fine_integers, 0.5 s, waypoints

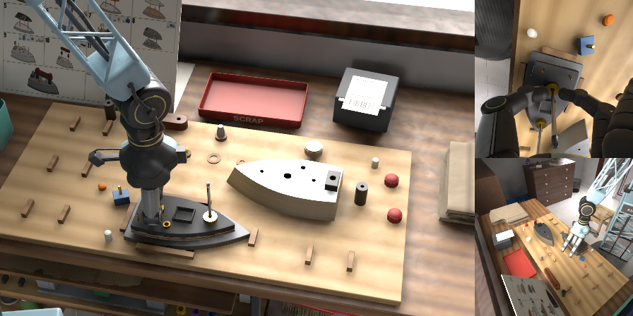R 514 -232 64, 4 -1 -100, 100 -7 4, 15, tips 0 -21 159, 30 127 154, 0 18 161, -30 126 155. Base. Camera -401 -324 1088, 71 -5 -71, -8 -100 -2
51364,-23185,6424,22669,21199,348,1538,0,-2085,15897,3034,12737,15444,0,1783,16065,-3034,12631,15533,0,0,0

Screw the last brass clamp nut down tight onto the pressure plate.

51244,-22878,6378,7394,30338,588,1733,0,-2333,16155,3034,12825,15355,0,1813,16081,-3034,12549,15606,-10,-1,1
